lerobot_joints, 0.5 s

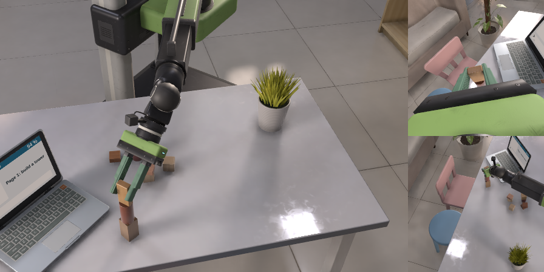R joints 63 164 -27 -48 37, 366 -801 685, 1 -75 -66, -100 -1 1, 34. Torso joints 353. Camera 931 -1381 1622, -37 63 -68, 85 53 3
{"j1.pos": 62.6, "j2.pos": 164.3, "j3.pos": -27.4, "j4.pos": -47.8, "j5.pos": 37.2, "grip.pos": 31, "t1.pos": 353.5}

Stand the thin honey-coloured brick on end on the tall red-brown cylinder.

{"j1.pos": 62.7, "j2.pos": 164.3, "j3.pos": -27.4, "j4.pos": -47.8, "j5.pos": 37.2, "grip.pos": 66, "t1.pos": 353.4}
